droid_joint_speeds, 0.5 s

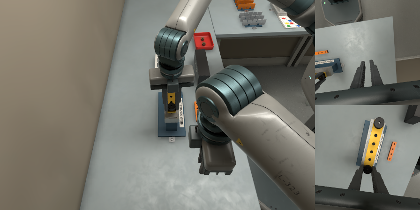R joints 121 3 -122 79 -51 71 145, 635 36 144, 0 0 -100, -100 -8 0, 27. L joints 122 48 -102 102 113 -97 53, 564 286 240, 0 0 -100, 0 100 0, 16. Torso joints 552. Base. Camera 647 477 729, 5 -61 -79, -100 -1 -5

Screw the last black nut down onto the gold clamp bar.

[0.02, -0.01, -0.03, 0.01, 0.03, -0.03, 0.20, 1.00, 0.00, 0.00, 0.00, 0.00, 0.00, 0.00, 0.00, 0.88, 0.000, 0.000, 0.000, 0.000]
